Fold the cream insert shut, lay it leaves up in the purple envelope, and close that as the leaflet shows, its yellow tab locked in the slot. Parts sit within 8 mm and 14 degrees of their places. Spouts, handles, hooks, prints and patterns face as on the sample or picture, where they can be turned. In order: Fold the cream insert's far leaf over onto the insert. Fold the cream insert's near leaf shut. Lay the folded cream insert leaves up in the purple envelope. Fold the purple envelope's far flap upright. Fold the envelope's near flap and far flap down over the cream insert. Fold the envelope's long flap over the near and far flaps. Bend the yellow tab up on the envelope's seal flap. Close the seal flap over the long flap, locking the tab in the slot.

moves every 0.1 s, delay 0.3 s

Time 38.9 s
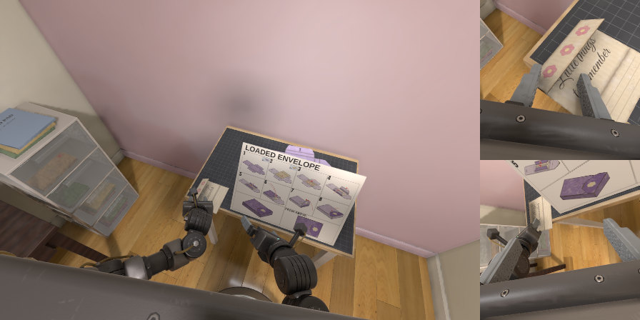C552 R515666310472564572579558479110e571644208 L457705355480566572597521508049e421643266

L500516502492517497500e469492500
L500517501494517495497
L500517500494517493500
L499517500494516493500
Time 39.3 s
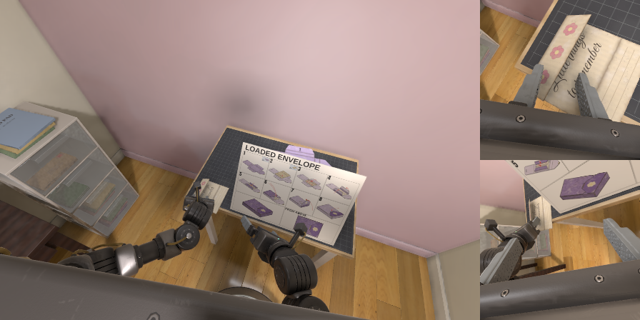C552 R516666310472564572579558479110e571644208 L459705356489573568597523491044e414640273

L499517499494513494500
L499516498494510496500
hold
hold
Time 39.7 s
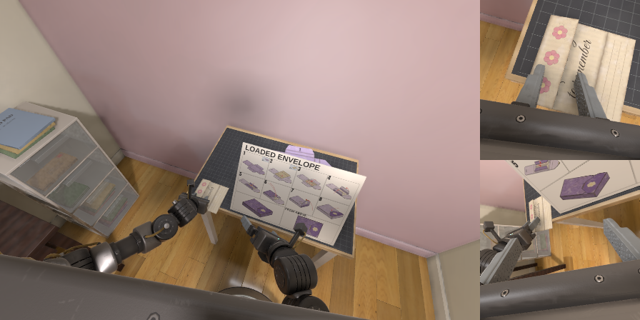C552 R516666310472564572579558479110e571644208 L460706358513575565595509471041e403636271

hold
hold
hold
L497514497497502503506
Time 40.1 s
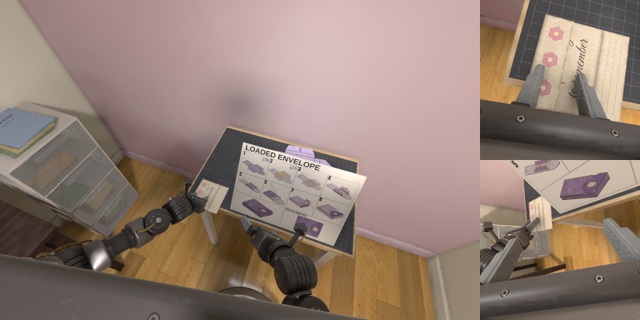C552 R516666309472564572579558479110e571644208 L460706358520576562594504465041e400635271

L495513497497502503513
L494513498
L496513497497502502500
L497515497496502500500
L497517497495501497500
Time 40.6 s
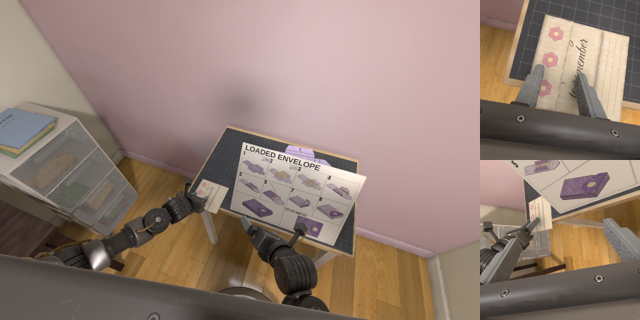C552 R516666309472564572579558479110e571644208 L459706358520576562593504465049e399635272

L497519497495501496500
L497521497494501495500
hold
hold
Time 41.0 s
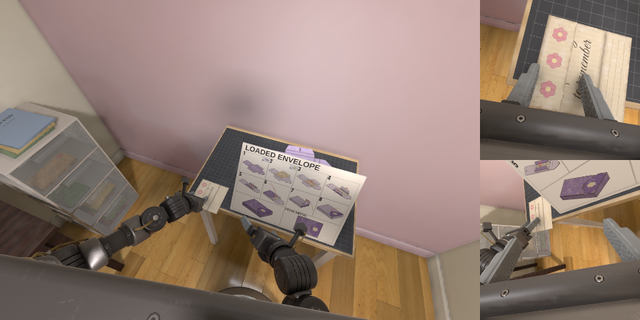C552 R515666310472564572579558479110e571644208 L458707358523576561593501464054e398634272

L498522498
L498522498495500498500
hold
L498522499
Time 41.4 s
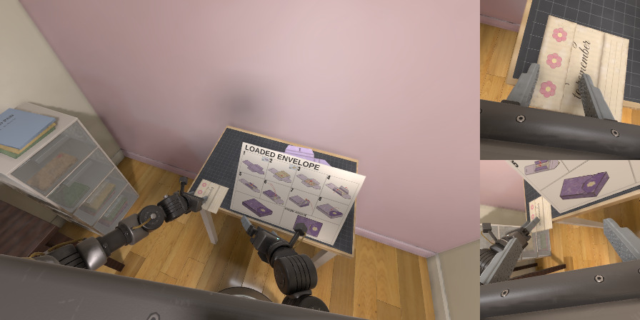C552 R515666310472564572579558479110e571644209 L458707359525575560593498464054e397634273

hold
L499522500494500498500
hold
hold
L499522500495500498500
